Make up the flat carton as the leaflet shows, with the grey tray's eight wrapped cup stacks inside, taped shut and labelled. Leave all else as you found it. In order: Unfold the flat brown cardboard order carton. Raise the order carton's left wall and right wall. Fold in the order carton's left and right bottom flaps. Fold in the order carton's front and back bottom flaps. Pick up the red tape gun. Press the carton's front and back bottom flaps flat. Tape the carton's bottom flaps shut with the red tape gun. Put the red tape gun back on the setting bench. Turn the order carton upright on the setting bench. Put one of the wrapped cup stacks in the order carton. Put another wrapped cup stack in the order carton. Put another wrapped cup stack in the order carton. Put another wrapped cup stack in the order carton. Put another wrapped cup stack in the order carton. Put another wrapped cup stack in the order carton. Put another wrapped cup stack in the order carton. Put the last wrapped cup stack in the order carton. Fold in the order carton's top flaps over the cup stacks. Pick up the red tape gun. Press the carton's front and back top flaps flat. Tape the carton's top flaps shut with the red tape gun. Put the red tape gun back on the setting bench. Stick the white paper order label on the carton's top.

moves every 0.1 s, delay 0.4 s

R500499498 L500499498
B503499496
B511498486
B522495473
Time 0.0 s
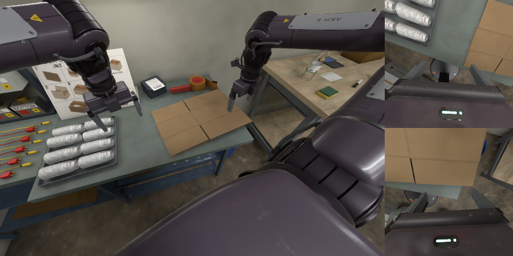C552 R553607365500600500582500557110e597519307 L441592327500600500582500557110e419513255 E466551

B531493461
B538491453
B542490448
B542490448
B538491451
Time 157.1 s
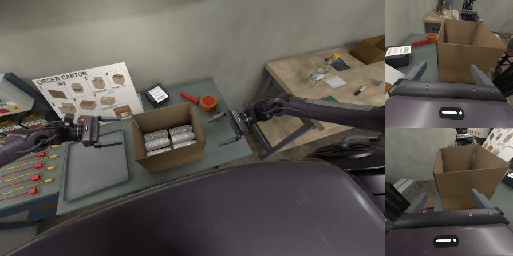C560 R523633318410534473471501596110e622560282 L424633321590535527529500404110e374558235 E483560

R496501498500500500492 L504500500501500500492
R485503495 L515503503
R476505492 L524505506
R474506491501500500500 L526505507
R476506491 L525505506
R479505492 L522504505
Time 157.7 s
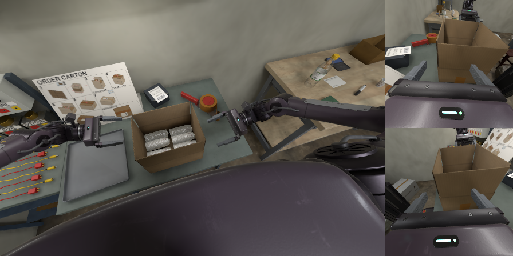C560 R520633318410534473471501596110e621562283 L427633322590534527529500404105e374559236 E483560

R482505493 L519505504
R483507493 L517506504
R484509493 L516509504500500499500
R485512493499499501500e491514508 L514513503500499498500e507510512
R487515493499499502500 L513516503501499498500
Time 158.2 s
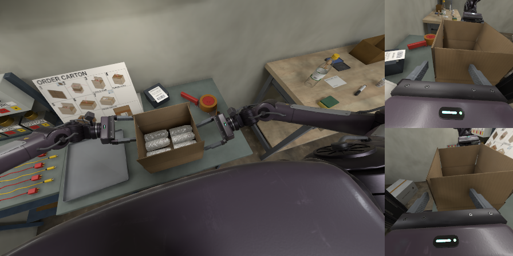C560 R508637314410534473471500596102e618569285 L439637326590535527529500404102e376562241 E483560

R491518494498499503500 L509519502501499498500
R495519494497499504508 L505520502502499497508
R500518493497499504500 L500518503503499495500
R502515493497500505500 L497515504503500494500
R504513495496500505500 L497513502503500495500
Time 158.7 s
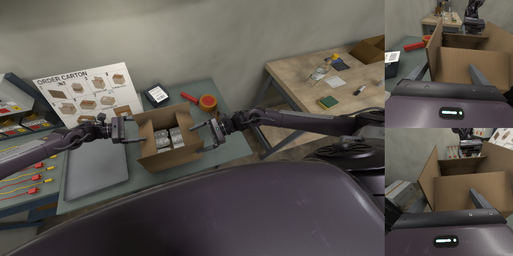C560 R501643312408530474472498596102e614576288 L446642329591530527528499404102e379568246 E483560

R504509498493501503500 L498509499506500497500
R501500500485502498500 L500501497515502502500
R499493502478504493500 L501493496522503507500
R499491502475505491500 L502491495524504509500
R499492502475505492494 L502492495524505508494
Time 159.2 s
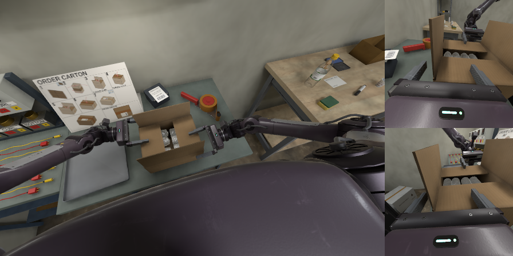C560 R501649310406519472472501596110e611582288 L446649330594519528528501404110e384578248 E483560

R499494503477504493500 L501494495522504507500
R500497503480504493482 L500497495519503506483
R500501503484503494500 L500501495516502505500
R500504504487502496474 L499504495513502504480
R500506506489502496500 L499505493511502504500
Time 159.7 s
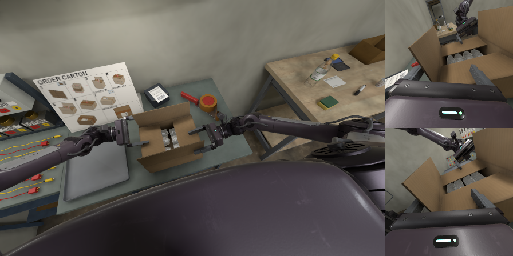C560 R499643312406518472480536591110e612582287 L448643329594518528519537409110e381574248 E483560

R501507508491502496486 L499506492510502503487
R501507509492502497500 L500507490508502503500
R501507508492502497487 L499508490507502503487
R501508509494503497500 L500509489505502502500
R501508508495502498490 L499509490504501502490
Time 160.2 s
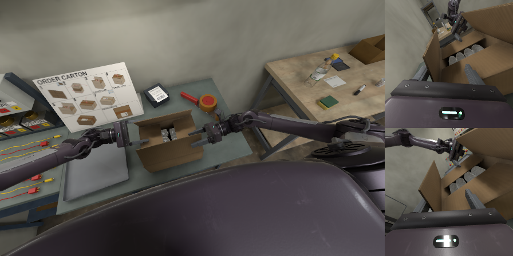C560 R498643315406519471486556582070e610584288 L449642326594518529514557419070e380571247 E483560

R501509509 L499510489502501501490
R502509508499502498490 L499510491500501501490
R502510508502502499500 L499511490497501500490
R502510507504501500490 L499511491495500500490
R502511508507500500500 L499512491492499499500
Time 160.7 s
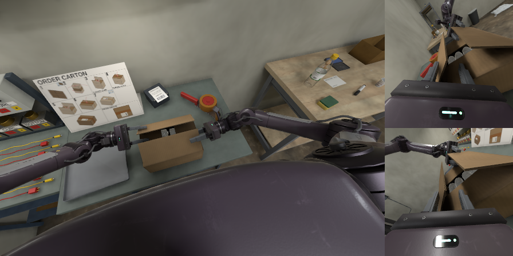C560 R497644318406518470487563577048e607586290 L449644324594518530512564424048e379572246 E483560

R502510506507500501497 L499510492491499499497
R503510506507500500500 L498511492492500499500
R503510506 L499511492493500500500
R503510506504501496510
R503509505503501495514 L498509494496501502515
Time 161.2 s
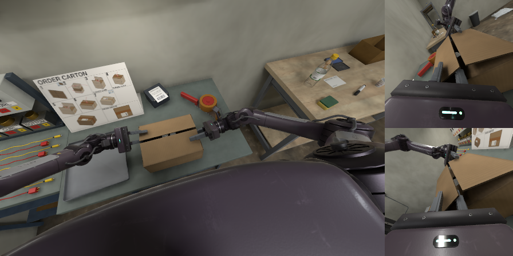C560 R497646320406516470484556581029e606587291 L449646322594517530515558420028e379573245 E483560

R503506502502502495500 L498506496497501502500
R504503500501502495527 L498503499499501503528
R504501497499502495500 L497501501501501503500
R504501497498502495527 L497498503502501503540e500492507
R504501497497501496500 L498500503501501503530
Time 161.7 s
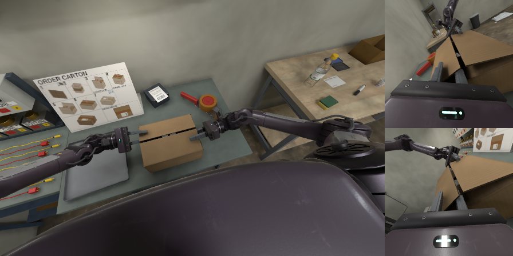C560 R497646319406515470483555582030e606587291 L449645322594516529516556418028e380573245 E483560

R505500499497501497514 L498500502500501502526
R506498498 L497499499
R508497499 L494498497
R513494500501501499500 L488495496498500501500
R520493502503500500500 L481493494497500501500
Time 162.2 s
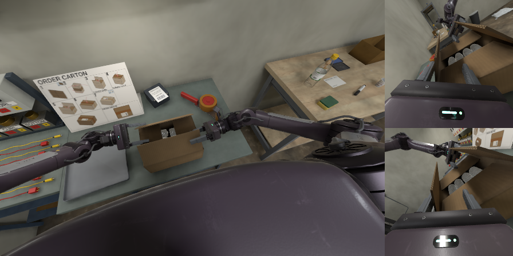C560 R498642316406518471486559580078e609585289 L449642325594518529513560421079e380570246 E483560

R529493505505499501500 L472493491495500500500
R533493507507499501500 L468493491494499499500
R531495506506499501500 L469494492494499498500
R524496504504499502500 L477496493496499498500
R512499502 L488499495498500500500
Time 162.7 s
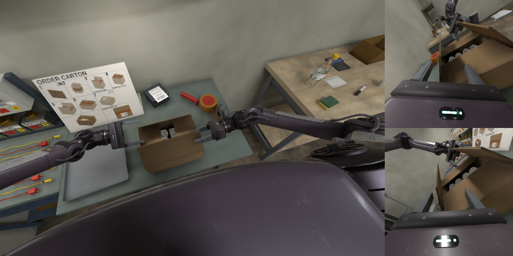C560 R506639317406519471486555582080e614579286 L441639323594519528514555418080e377567242 E483560

R503500500
L500500500500500500500
hold
hold
L501499498
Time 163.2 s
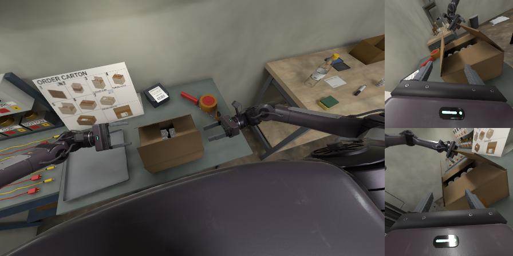C560 R516637320406519471484549586080e617573285 L431637320594519528516549414080e376565238 E483560

hold
R501500498
hold
hold
R500502514502503494480 L499493495494498503530
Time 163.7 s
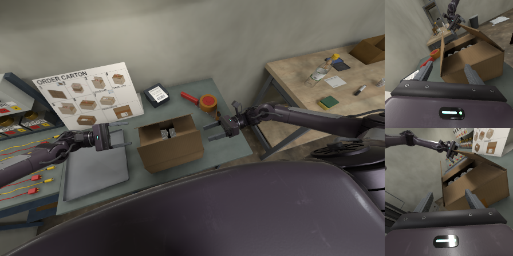C560 R516637320406519471484549586080e617573285 L431637320594519528516549414080e376565238 E483560

R499505531504505488500 L499485489487495506500
R500507546506507484500 L498478484481492508500
R500509555506509481500e487502521 L498475479476491510500
R501509559506510479500 L498473477475491510500e496477465
R501509559507510479500 L500474479476491510517
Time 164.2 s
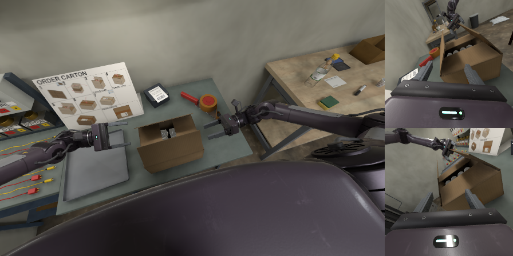C560 R516639326407528476491548587078e616573286 L431634318592526530517541411080e374559234 E483560

R498513557507510479500 L508480486479489511500
R494517556506510479500 L519485496483487511500
R490521554506510479500 L531492507488484511500
R487524553507510479500 L540496514491482512500
R486525551507509480500 L543498516493481512500e502489537
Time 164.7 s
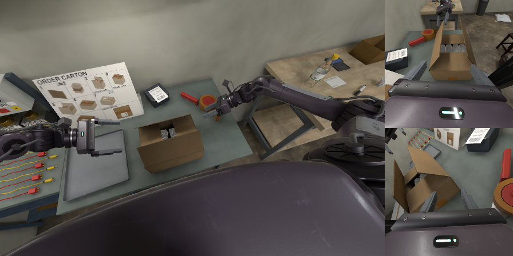C560 R516644355420559495520536591060e610574296 L431622309580552529529508405110e371549219 E483560

R487524549506509480500 L541498515494481511500
R489520542505508483500 L535498513495484509500
R491515532505506487500 L527498509496488507500
R496508516503504492500 L515498503498493504500
R499502502
